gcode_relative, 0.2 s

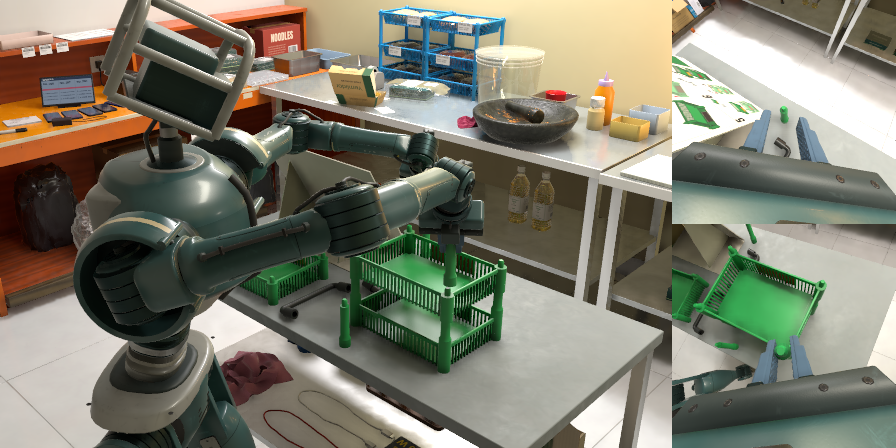R 477 194 1123, 3 57 -82, 100 -2 2, 18. L 417 649 1054, 4 69 -73, 95 -24 -18, 37. Base. Camera 465 -1106 1726, -14 91 -40, 99 15 -1

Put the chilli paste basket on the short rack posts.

T1 G91 G1 X0.0 Y0.0 Z0.0 A0.0 B0.0 C0.0 S0.3
T2 G91 G1 X1.6 Y28.4 Z-31.2 A2.1 B-4.8 C11.6 S36.7
